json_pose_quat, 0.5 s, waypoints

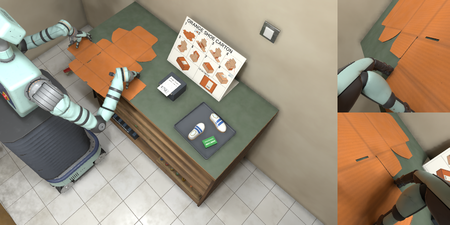R 505 -249 15, -7 -2 -100, 98 19 -7, 81, tips 13 -10 103, 17 89 104, 4 90 105. L 488 175 15, -6 1 -100, -99 9 6, 81, tips 13 10 103, 18 -90 104, 3 -89 105. Base. Camera -96 -1051 1503, 36 30 -88, 69 -72 4
{"right": {"position": [0.505, -0.249, 0.015], "rotation": [0.022, -0.636, -0.770, 0.029], "gripper": 0.081, "thumb": [0.013, -0.010, 0.103], "index": [0.017, 0.089, 0.104], "middle": [0.004, 0.090, 0.105]}, "left": {"position": [0.488, 0.175, 0.015], "rotation": [0.021, 0.674, -0.738, -0.025], "gripper": 0.081, "thumb": [0.013, 0.010, 0.103], "index": [0.018, -0.090, 0.104], "middle": [0.003, -0.089, 0.105]}, "base": [0.000, 0.000, 0.000]}

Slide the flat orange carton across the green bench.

{"right": {"position": [0.475, -0.243, 0.013], "rotation": [0.030, -0.649, -0.760, 0.032], "index": [0.018, 0.088, 0.104], "middle": [0.004, 0.087, 0.106]}, "left": {"position": [0.472, 0.181, 0.012], "rotation": [0.029, 0.662, -0.748, -0.032], "index": [0.018, -0.089, 0.104], "middle": [0.003, -0.084, 0.106]}}
